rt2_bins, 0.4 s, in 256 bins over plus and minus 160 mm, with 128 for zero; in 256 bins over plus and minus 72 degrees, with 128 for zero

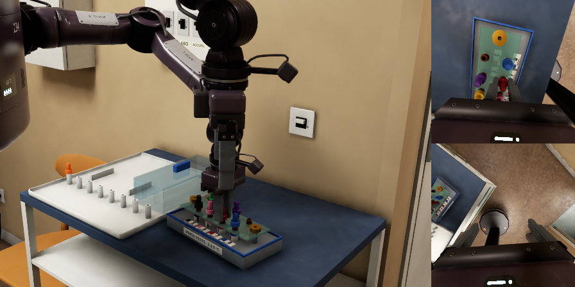R 505 -200 356, 0 0 -100, 0 -100 0, 110. L 536 187 82, 0 0 -100, -69 -72 0, 20. Base. Camera 452 -897 620, 6 95 -31, 100 -5 2

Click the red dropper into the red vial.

0 128 128 128 128 128 128 0 128 128 128 128 128 128 180 128 128 128
